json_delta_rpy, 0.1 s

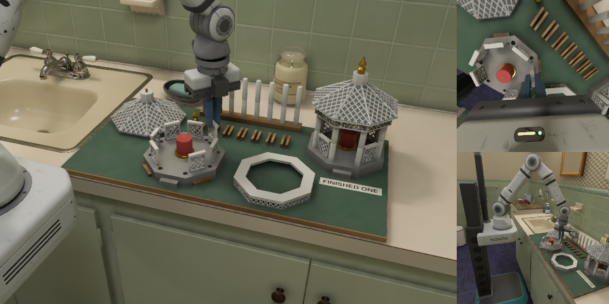R 474 -244 905, 0 0 -100, 74 -67 0, 7. Base. Camera -342 -560 1413, 78 27 -56, 34 -94 2

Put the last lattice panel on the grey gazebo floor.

{"arm": {"position": {"x": -0.7, "y": 0.1, "z": -2.8}, "grip": 0.06}}
